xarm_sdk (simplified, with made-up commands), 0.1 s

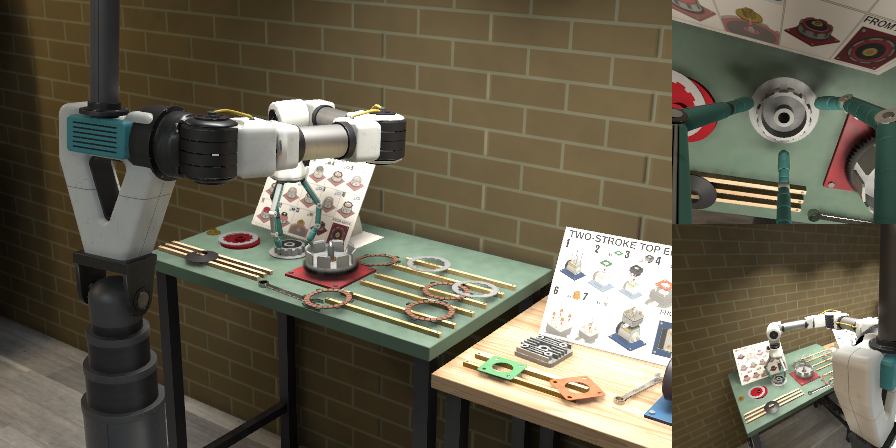R 569 -46 39, 0 0 -100, -49 -87 0, 81, tips 0 -47 199, 41 24 199, -41 23 199. Camera -1306 -1212 827, 83 46 -32, 48 -88 -1
arm.set_servo_cartesian([568.9, -46.5, 39.1, -179.9, 0.2, -29.4])
arm.set_gripper_position(396)
arm.move_thumb(0.0, -46.9, 199.4)
arm.move_index(40.8, 23.8, 199.2)
arm.move_middle(-40.9, 23.5, 199.4)

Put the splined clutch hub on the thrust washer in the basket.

arm.set_servo_cartesian([568.5, -47.1, 21.9, -180.2, -0.2, -29.4])
arm.set_gripper_position(398)
arm.move_thumb(0.0, -47.7, 199.4)
arm.move_index(40.9, 23.7, 198.9)
arm.move_middle(-41.3, 23.6, 199.4)
